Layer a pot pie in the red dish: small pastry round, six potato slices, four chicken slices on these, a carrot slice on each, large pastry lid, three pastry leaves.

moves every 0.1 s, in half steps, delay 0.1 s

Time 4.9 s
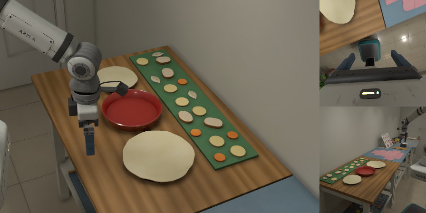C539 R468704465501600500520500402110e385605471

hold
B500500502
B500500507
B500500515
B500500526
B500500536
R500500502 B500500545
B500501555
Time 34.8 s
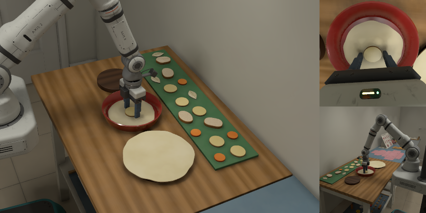C539 R489780587500600500560500420061e451640568

R505426497500500500503
R529420485
R558440472
R584472463500502500500
R598496457500502500500
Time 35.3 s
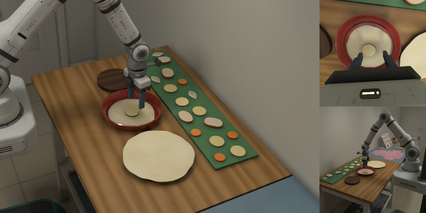C539 R493767585500600500560500420061e446633562

R602508454
R602510454
R600508454
R600508454500502500500
R603510452
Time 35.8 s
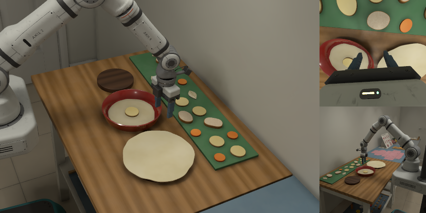C539 R521767572500600500560500420064e459643554

R602510454
R602508454
R600508454498502498500
R600508454
R600508456
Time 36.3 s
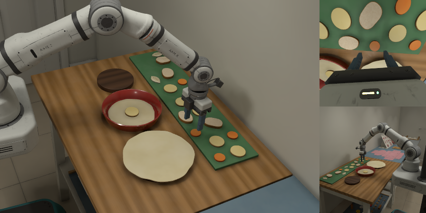C539 R549769560499600500559500419064e472661547

R589508460
R569506468
R538502483
hold
R502498500
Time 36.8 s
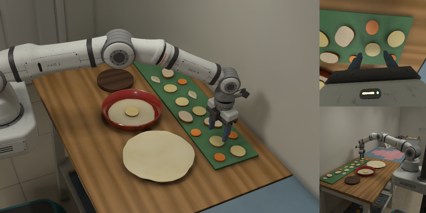C539 R568771550500600500559500419064e480684542

hold
hold
R500518500
R500536502
R498546502
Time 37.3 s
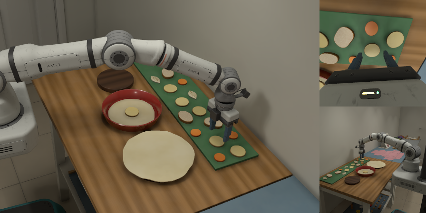C539 R569772551500600500559500419064e481685542

R498540502
R498524500
hold
R500500500
R500500500500502500490
hold
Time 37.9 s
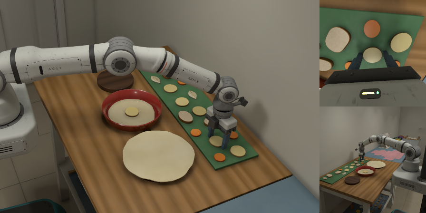C539 R568780551500600500559500419064e481690542

hold
hold
hold
hold
R500468500
R494438501
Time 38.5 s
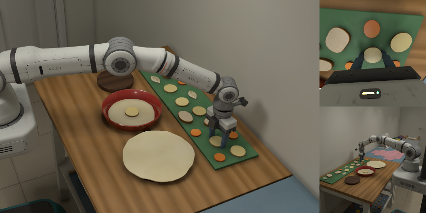C539 R569780551500600500558500419055e481691542

R464432509
R427450519
R403472527
R395488529
R391500528
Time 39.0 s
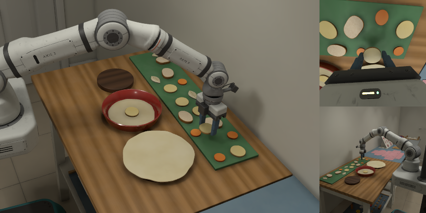C539 R556767554501600500558499419054e474666544

R389502528
R389500528
R391500528
R391500528
R391500528502498502500
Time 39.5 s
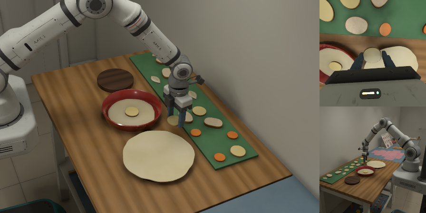C539 R527767562501600500558499418054e462645549

R391500528
R391500528
R391500528
R395500529
R408500525
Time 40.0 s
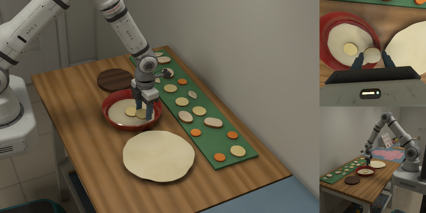C539 R498768570500600500558500419054e449633554

R427500519
R460500509
R487498504
hold
R500500500
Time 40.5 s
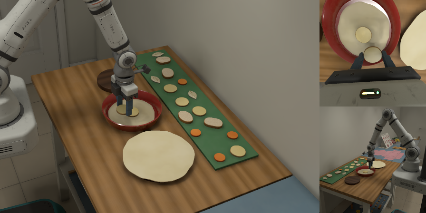C539 R482768574500600500558500419054e442628557

R500504498
R500524498
R500546500
R500550500
R500542500
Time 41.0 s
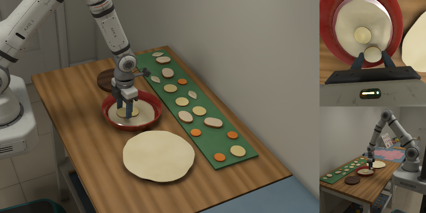C539 R482773574500600500558500419054e446631559

R498530500
R500522500500500498507
hold
R500502500
hold
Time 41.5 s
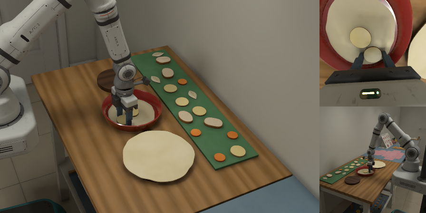C539 R483781574500600500558500419057e450636561

hold
hold
R500466500
R504432503
R517420519500506500503
R533436541500514500500
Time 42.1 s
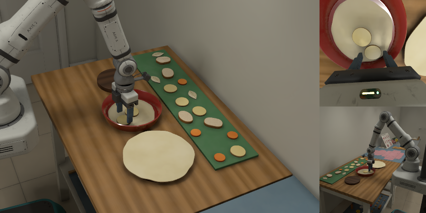C539 R483774574501600500558500419061e446632559

R551468563500520502500
R561496575500522500500
R566510580500524500500
R566512582500524500500
R566510582500524500500
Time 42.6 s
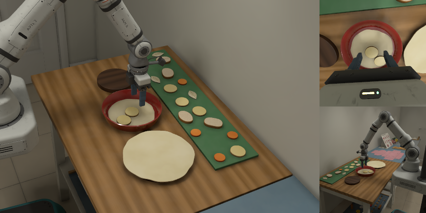C539 R496766590500600500544500410064e446634565

R564510581500524498500
R565510579500524498500
R566510580500524498500
R566510580500524500500
R563510579500524500500
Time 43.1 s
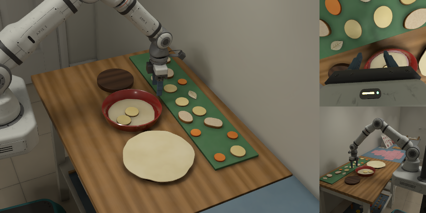C539 R514768612500600500522500403064e454650576

R554508569500520498500
R543506553502516498500
R525504529
hold
R500498500500500498500
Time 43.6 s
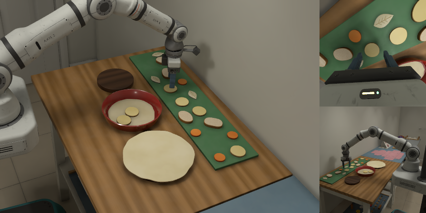C539 R527771627499600500506500400064e460666583

hold
hold
R500518500
R498536500
R498546500
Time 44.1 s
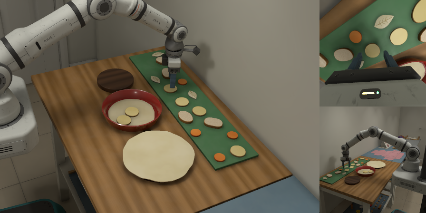C539 R527772628500600500506500400064e460667583

R498540502
R498526500
hold
hold
R500500500500500500488
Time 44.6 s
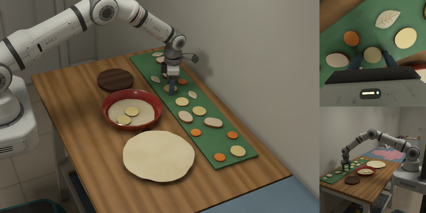C539 R526780628500600500507500400064e461672584

hold
hold
hold
R500500500500500500497
hold
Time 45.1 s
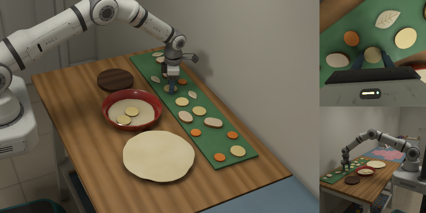C539 R526780628500600500507500400053e461672584

hold
hold
R498468500
R493440495
R470432478500504500500
R441450456500506500500
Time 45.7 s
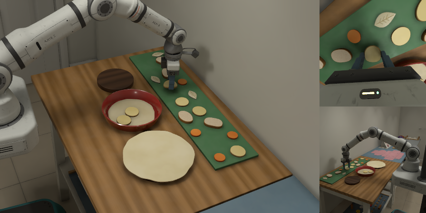C539 R526774628500600500507500400051e460667584

R423472443500508500500
R414490435500508500500
R411500434500508502500
R411500434500508502500
R411500434500510502500
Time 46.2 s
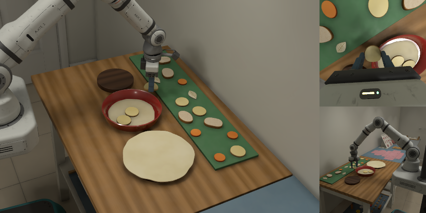C539 R506768613501600501500501400051e450645576

R411500432498508500500
R411500432498508500500
R413500435500508502500
R423500443500508502500
R441500456500506502500
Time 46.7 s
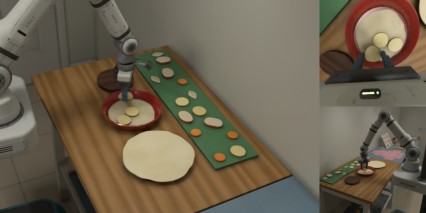C539 R480768594500600500491500400051e441631569

R466500475
hold
hold
hold
hold
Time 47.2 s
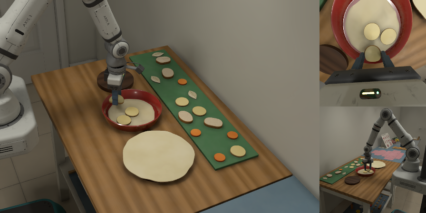C539 R474768590500600500489500401051e438628566

R500524500
R500548500
R500552500
R500540500
R498530500
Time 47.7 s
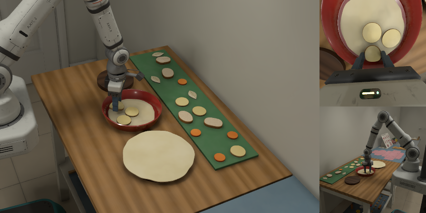C539 R474776590500600500489500401051e442633569

R500522500500500498509
R500512500
R500502500500500500500
hold
R500500500
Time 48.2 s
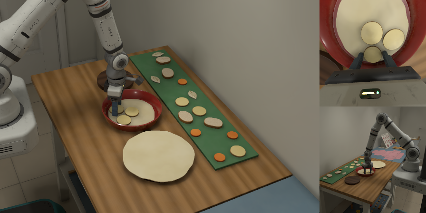C539 R474781590500600500489500401060e445636571

hold
hold
R500462500
R505426497500500500503
R529418487500502498500
R558438474499504496500
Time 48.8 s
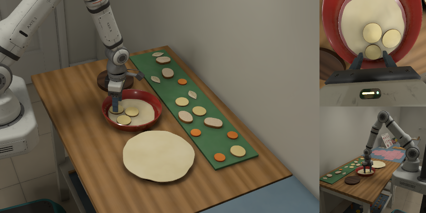C539 R475773590500600500489500401060e441631568

R584470465497506493500
R598494457497506493500
R602504454498506491500
R604506454498506491500
R604506454498506491500
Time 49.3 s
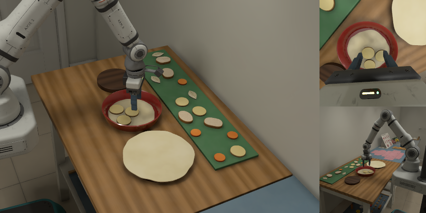C539 R496765580506600499484499401063e445631560

R604506454498506491500
R604506454498506489500
R602504454498506489500
R604504454498506491500
R604506454498508491500
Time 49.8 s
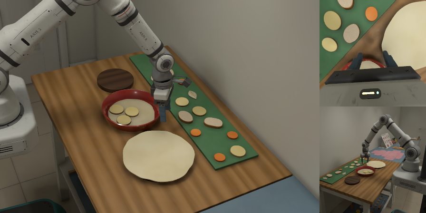C539 R523767568513599496479499402063e457640553

R604506454498508491500
R602504454498506489500
R602504454498506489500
R602506454498506491500
R604506456498506491500
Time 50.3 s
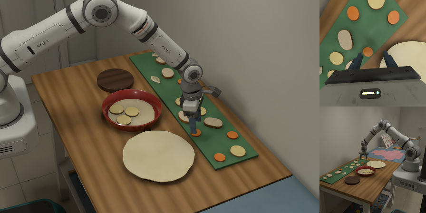C539 R551768555520598493472499404063e468654547

R604506454498506489500
R602504454498506489500
R600504456498506491500
R588504464500506492500
R569504470499504494500
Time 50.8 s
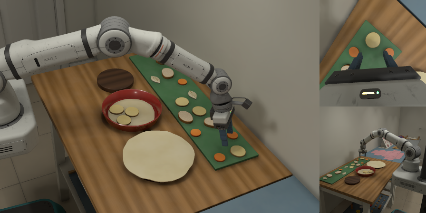C539 R578769543526596490467499406063e479676541

R538502483499502496500
R513500494
hold
hold
R502518500
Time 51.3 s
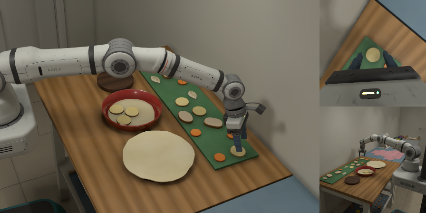C539 R588770538529595489465500406063e482690539

R502536500
R500548500
R500540500
R498524500
R500508500
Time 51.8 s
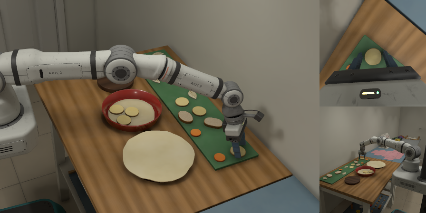C539 R588778538529595489465500406063e482696539

hold
R500502500500500500490
hold
hold
hold
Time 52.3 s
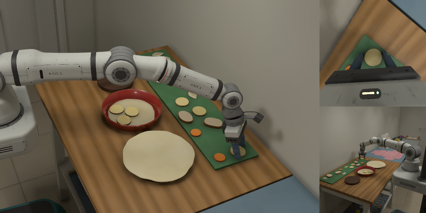C539 R588779539529595489465500406058e482697539

R498502498500500500497
hold
hold
hold
R500472500
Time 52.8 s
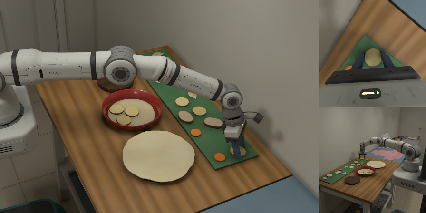C539 R588779539529595490465501406051e482696539

R494444501500502500500
R471432513500506500500
R440444525500512500500
R418468536498516500500
R405488539500518500500
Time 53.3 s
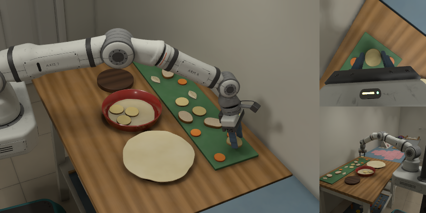C539 R582768541529595488461501408051e479678540

R401500540500520502500
R401500540500520502500
R400500542500520502500
R399500540500520500500
R401502540500520500500
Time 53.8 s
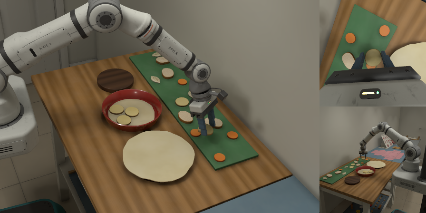C539 R556766552526595483445500416051e469655548

R401502540500520502500
R403500541500520502500
R403500541500520502500
R401500540502520500500
R401500540502520500500
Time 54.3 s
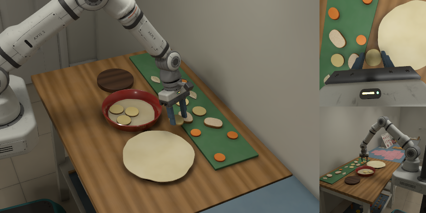C539 R530767563523595478431500428051e458643557

R401500540500520500500
R405500541500520502500
R418500536500516502500
R436500525500514500500
R465500514
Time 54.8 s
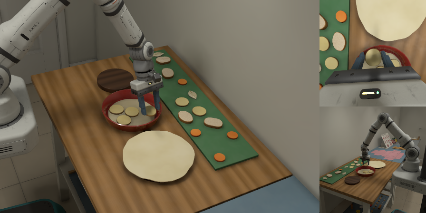C539 R505767574519595475420500441051e448636565

R487500506
hold
hold
R500526498
R500548498
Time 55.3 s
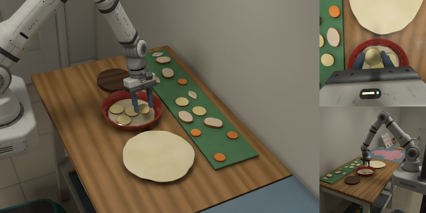C539 R501767576518595474418501443051e446634566

R502552498500500502500
R500540500
R498530500
R500522500500500500509
R500512500
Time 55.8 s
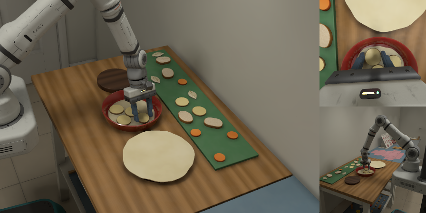C539 R501778575517595474417500444051e452642569

hold
hold
hold
hold
R500464500
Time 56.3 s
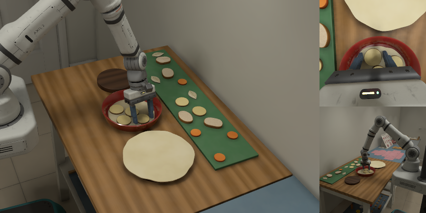C539 R501780575517595474417500444059e452643570

R504430503502500500505
R523422519506500501500
R544442535509502506500
R565476553512502510500
R576502563514502511500
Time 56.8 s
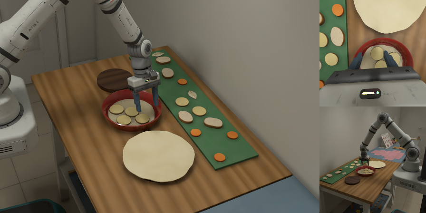C539 R505766579516596478417501444064e447636566

R581516568516502511500
R583518568516502511500
R583518566517502509500
R580516564517500509500
R567512557515500509500
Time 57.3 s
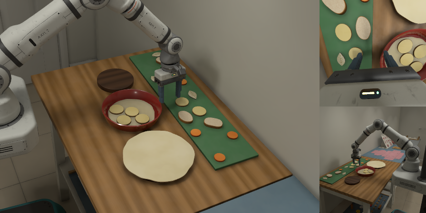C539 R525768595506599490416499445064e459652570

R553510544511502506500
R530506524507502503500
R511502508
hold
hold
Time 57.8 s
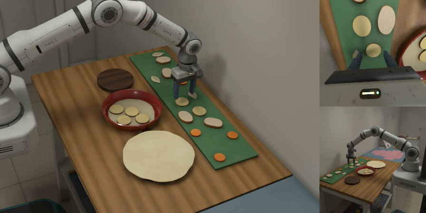C539 R538771606499600500416500446064e466666572

R498518500
R498536500
R498546500
R498540500
R496526497
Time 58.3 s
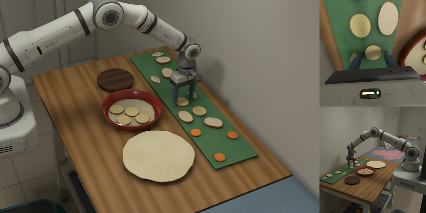C539 R538777606500600500416500446064e467669572

hold
R500500500
R500500500500500500488
hold
hold
hold
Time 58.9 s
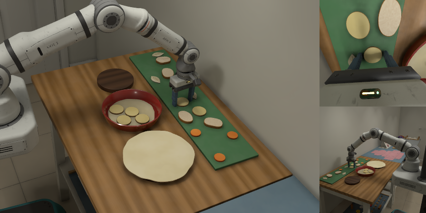C539 R538780606500600500416500446061e468671573

R500500500498500500497
hold
hold
R500470500
R494442499
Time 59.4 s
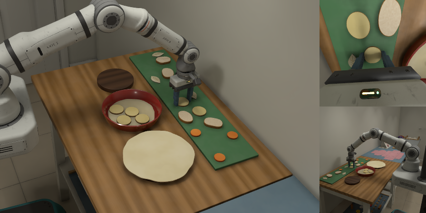C539 R538780606500600500416500446051e468671573

R464432497502506500500
R428450495500514500500
R406472493500518500500
R394490492500520500500
R392500490500522500500
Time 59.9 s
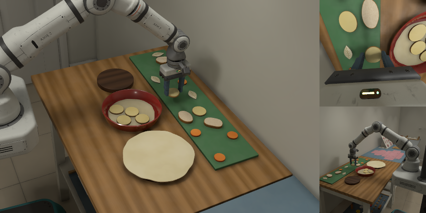C539 R525768605501600500412501453051e459653571

R390500490500522502500
R390500490500520502500
R394500492500520500500
R408502493500518500500
R428502495500514502500
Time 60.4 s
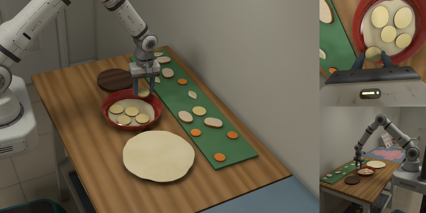C539 R496768603501600500404501471051e446638572

R460500495500508502500
hold
hold
hold
R500500500
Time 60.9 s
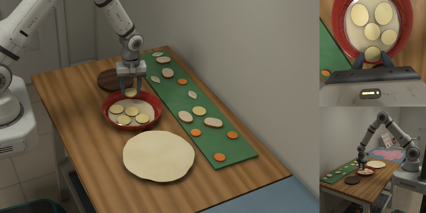C539 R486768602500600500403500478051e442634572

R500504500
R500524500
R500546500
R498550500
R498540500
